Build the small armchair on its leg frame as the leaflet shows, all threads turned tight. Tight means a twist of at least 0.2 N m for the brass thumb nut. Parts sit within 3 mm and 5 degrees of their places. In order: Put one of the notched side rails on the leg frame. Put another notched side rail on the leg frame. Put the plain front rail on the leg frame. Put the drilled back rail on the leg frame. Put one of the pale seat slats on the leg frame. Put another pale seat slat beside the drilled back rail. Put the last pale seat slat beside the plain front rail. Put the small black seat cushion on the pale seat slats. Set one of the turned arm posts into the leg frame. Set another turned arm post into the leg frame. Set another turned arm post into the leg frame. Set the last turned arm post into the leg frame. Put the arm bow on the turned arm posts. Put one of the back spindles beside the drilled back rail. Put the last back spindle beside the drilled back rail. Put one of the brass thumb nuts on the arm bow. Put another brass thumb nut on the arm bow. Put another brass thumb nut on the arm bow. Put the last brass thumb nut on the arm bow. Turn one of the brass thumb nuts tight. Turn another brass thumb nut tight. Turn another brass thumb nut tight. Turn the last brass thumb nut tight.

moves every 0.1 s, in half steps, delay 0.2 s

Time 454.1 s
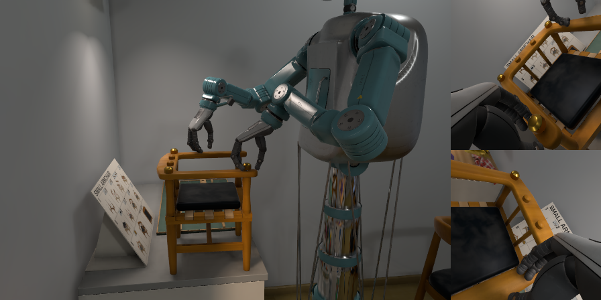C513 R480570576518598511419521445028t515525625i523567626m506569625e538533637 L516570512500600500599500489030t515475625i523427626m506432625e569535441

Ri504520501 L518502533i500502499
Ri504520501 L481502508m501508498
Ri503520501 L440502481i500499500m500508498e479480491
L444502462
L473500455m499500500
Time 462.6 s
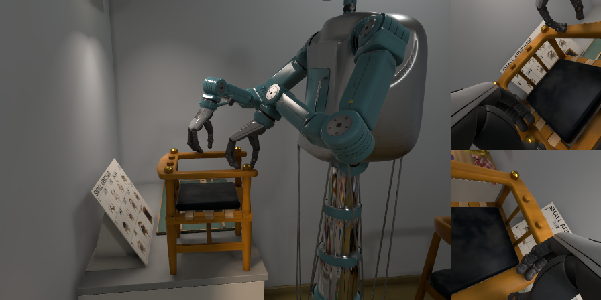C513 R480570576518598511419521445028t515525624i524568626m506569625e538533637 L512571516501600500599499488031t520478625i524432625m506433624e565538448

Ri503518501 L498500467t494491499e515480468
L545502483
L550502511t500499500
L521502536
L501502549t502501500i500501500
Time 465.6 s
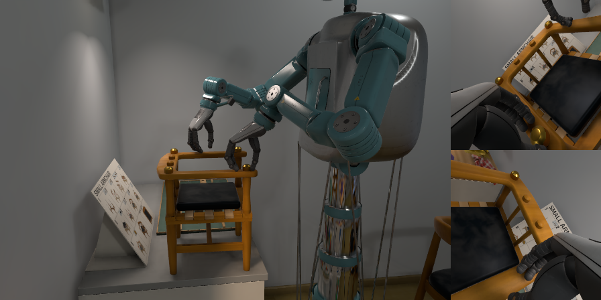C513 R480570576518598511419521445029t515525624i524569626m506569625e538533637 L511571511500600500599500489032t517480625i524431625m506433625e567536444

L531500517t500499500
Ri503519501 L517502529500498500500t501501500
L502504526500468500500
L496504511500434498500
L497500503500442500500
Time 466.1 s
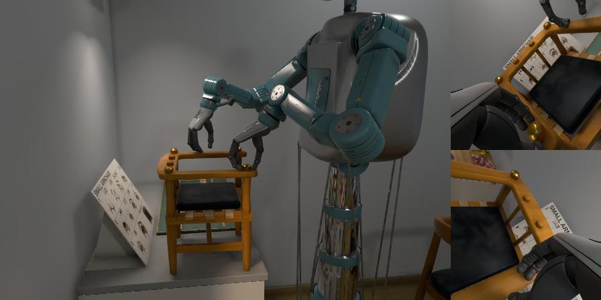C513 R480570576518598511419521445029t515525624i524569625m506569625e538533637 L515571513500600500600500492027t515474624i524431625m506432625e568537444

R505530505 L498500500500472500500
hold
hold
hold
Ri503518503 L496502501499500502500
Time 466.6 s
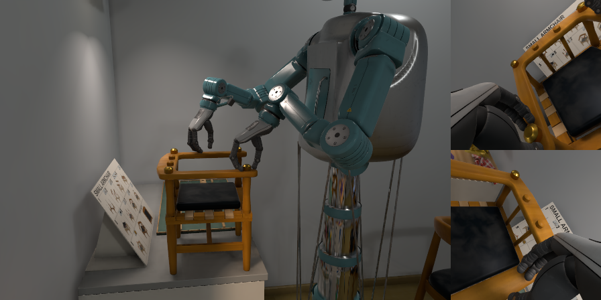C513 R480571576518598511419521445029t515525624i524569625m506568625e538533637 L515571514500600500597500524028t515475624i524431625m506432625e567544455

L496502501497500505500t500498500i500501500m500502500
L496502501499500504500t500496500i500504500m500504500
Lm500504500
Lt500496500i500504500m500504500
L496502499t500501500i500504500m500504500
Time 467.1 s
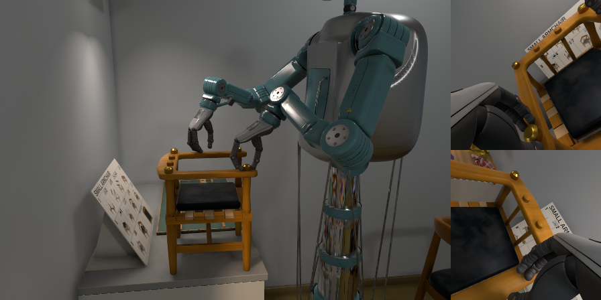C513 R480570576518598511419521445028t515525624i524568626m506569625e538533637 L515571514497600499597503524024t515473624i524434625m506434625e567544455

Lm500500501
Lm500499500
Ri502518501 Lt501488497i499503499m500505498
Lt502479494i499507498m499510496
Lt501486497i499504499m500506498
R505530505 Lt501484496i499506498m500507497
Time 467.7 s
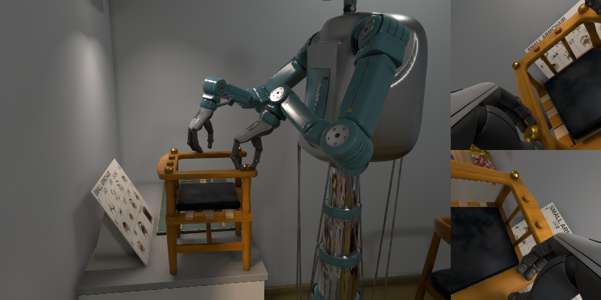C513 R480570576518598511419521445028t515525624i524568626m506569625e538533637 L514571514497600499597503523020t515472624i524437625m506437625e567544455

Ri503518502 Lt501482494i499508497m500508496
Lt502480494m499509496
hold
Lt502479493i498509497m499510496
Lt502478492
Lt502475491i498511496m500512495
Lt502473489i498512495m500513494
Ri503517503
Li498512496
L494502499500508500500
L494500499500522500500e499482471
L494500499500534500500
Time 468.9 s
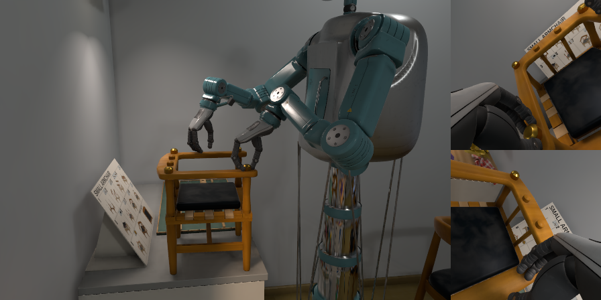C513 R480570576518598511419521445028t515525624i524568626m506569625e538533637 L515571514498600499597502524016t516469624i524438624m506438625e567544455

L494500499500540500500
Ri503518501 L496500499500540500500
L496500501500540500500
L494500501500540500500t498473490m500512495
Ri503518501 L496500501502540500500
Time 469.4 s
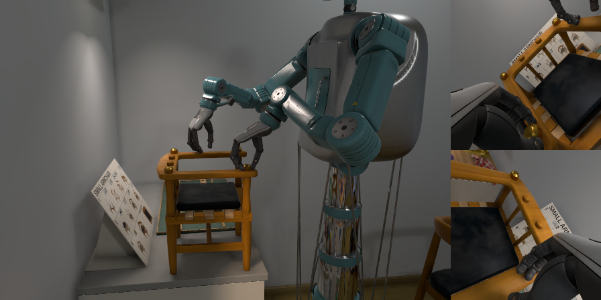C513 R480570576518598511419521445028t515525624i524568626m506569625e538533637 L515571514498600500600502500016t518469624i524438625m506439625e568539446

L496500501502538500500
L496500501500538500500
L496500501500540500500
L496502501500540500500t496474489i498513495
L496502501502534500500
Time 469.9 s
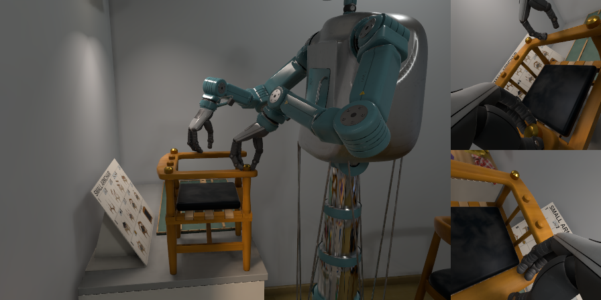C513 R480571576518598511419521445028t515525624i524568625m506569625e538533637 L515571514498600500593502463016t518469624i524437625m506438625e569532438

L496502501502524500500e494476485
L496502501500518500500
L497500503500514500500
L499502502500514500500
L499500502500514500500t495474489m499511495
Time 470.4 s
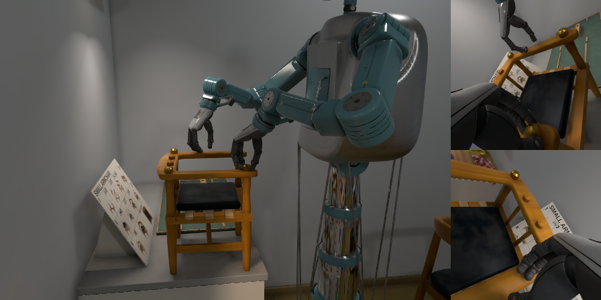C513 R480571576518598511419521445028t515525624i524568625m506569625e538533637 L514571513498600501580502440016t518469624i524437625m506439625e568525434

L499500502500520500500
L499500502502530500500
L499500502501536498500
L499500502500540498500
L499500504500534500500
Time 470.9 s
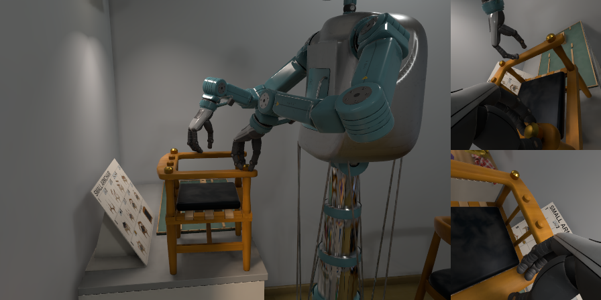C513 R480571576518598511419521445028t515525624i524568625m506569625e538533637 L514572513498600502569503428015t516468623i524436625m505440624e567522432

L501500504500524500500t496476490i497516494
L501500504500518498500
Ri503519502 L501500504500516498500
L500500502500514500500
L498500500500498500500
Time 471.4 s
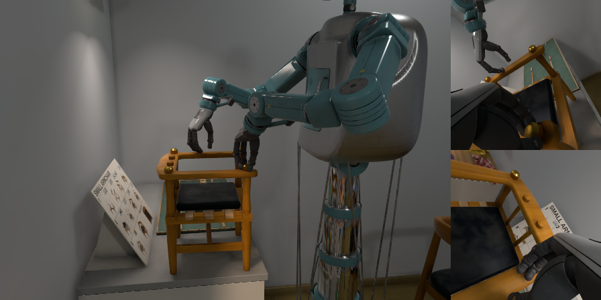C513 R480571576518598511419521445028t515525624i524568625m506569625e538533637 L514572513499600502549502413015t517468623i523436625m505441624e564519431

Lt494476490m501508496
hold
hold
hold
R505506505 Lt496482493i499512496m500506497
R510480506t500497500i503522502m500503500 Lt498494498i500504499m500502499
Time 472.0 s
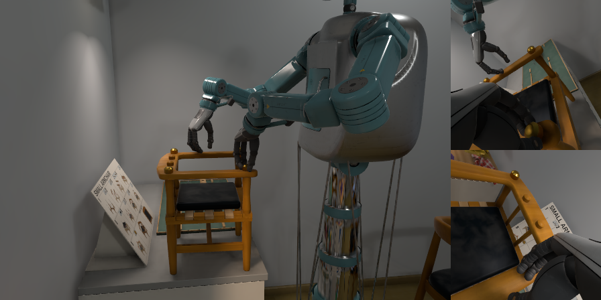C513 R480571576518598511419521445028t515525624i524568625m506569625e538533637 L514572513498600502548503413015t517468623i523436625m506440624e564518431

R522456513t500494500i502523500m500506500 Lt500501500i500499500m500499500
R541440525i499505499 Lt500501500m500498500
R565444542500500500500i498489499 Lt499501500i499498500m500497500
R584456552i498484499 L500498502t499501500i500498500m500497500
R591462556 L502478500t500503500i500496500m500496500
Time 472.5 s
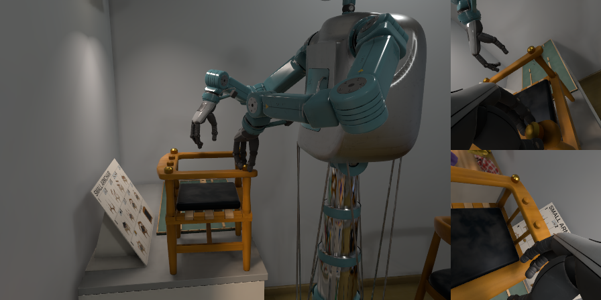C513 R485563579520597513420524445047t515521625i526591626m506574625e538531641 L514572513499600502548502412019t517471624i523434625m505439624e564518431

R591462555 L504456493i500497500
R577468548i500498500 L520444473t499508500i500493500m500490500
R560476537 L540442453
R533486519 L556446440i501497500m501493500
R512494505 L559452437m501497501
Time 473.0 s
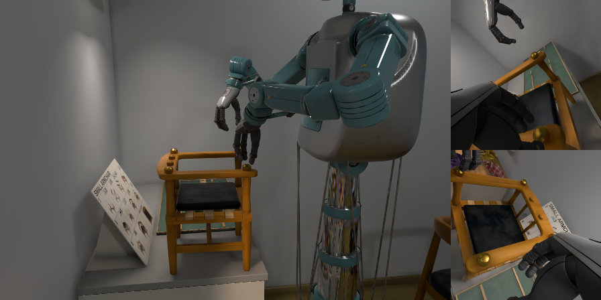C513 R507552593519597513420523445041t515519624i524575625m506575625e550528658 L516564511498600502548503412029t517475624i523429625m506433624e566514428

L551460445
L537470458
L522484478
Lt499501501
hold
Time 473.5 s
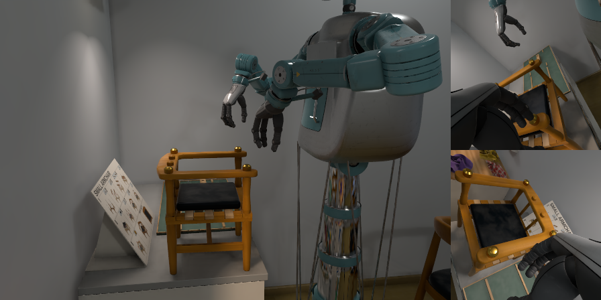C513 R511550595520597513420524445040t515519625i524574626m506575625e552526661 L528552498498600502548503412039t516480624i524426625m506426625e582499417

hold
hold
hold
L501500498
hold
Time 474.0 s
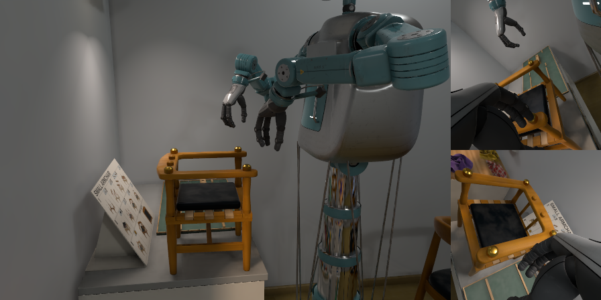C513 R511550595520597513420524445040t515519625i524574626m506575625e552526661 L530551496499600502548502412041t515481625i524426625m507425625e584498416

hold
hold
hold
hold
hold
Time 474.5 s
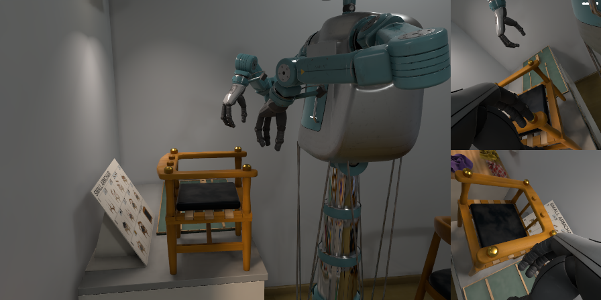C513 R511550595520597513420524445040t515519625i524574626m506575625e552526661 L530551496499600502548502412040t515481625i524426625m507425625e584497416

hold
hold
hold
hold
hold
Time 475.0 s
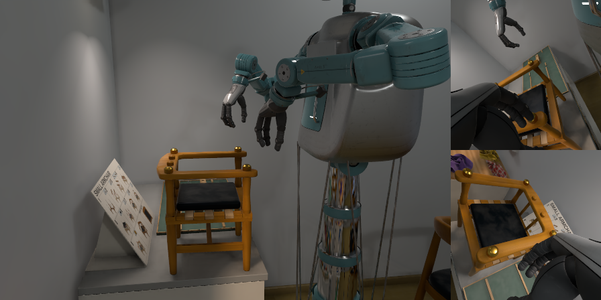C513 R511550595520597513420524445040t515519625i524574626m506575625e552526661 L530551496499600502548502412040t515481625i524426625m507425625e584497416

done
